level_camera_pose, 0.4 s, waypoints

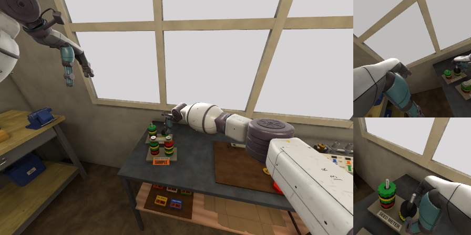R -76 564 757, -29 96 -5, -13 1 99, 40, tips 22 17 146, 22 100 147, 9 54 92. L -399 132 541, 0 100 0, 7 0 -100, 119, tips 22 14 152, 30 -130 154, 6 -130 154. Base. Camera 663, 0 52 86, 100 0 0
R481641439471596495487501599040t500500500i500500500m500500500 L400533385500600500507500400119t500500500i500500500m500500500 B500500500

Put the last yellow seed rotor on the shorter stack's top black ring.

R506638434471596495487502599024t501508495i502492495m500500499 L401533385501600500507500400119
